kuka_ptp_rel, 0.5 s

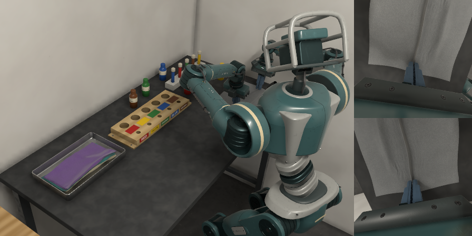R joints 87 62 -92 87 -79 84 -82, 480 -344 15, -6 19 -98, 96 28 -1, 2. L joints 98 -4 -106 81 -81 64 9, 425 -139 15, 6 -20 -98, -96 -28 0, 2. Torso joints 295. Base. Camera -647 1005 1031, 65 -49 -58, -58 -82 4

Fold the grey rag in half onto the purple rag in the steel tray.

R: PTP_REL {A1 2.43, A2 0.48, A3 1.42, A4 0.76, A5 0.81, A6 3.46, A7 0.93}
R: GRIP(0.9)
L: PTP_REL {A1 2.46, A2 0.75, A3 2.17, A4 0.93, A5 1.79, A6 2.33, A7 0.00}
L: GRIP(0.0)
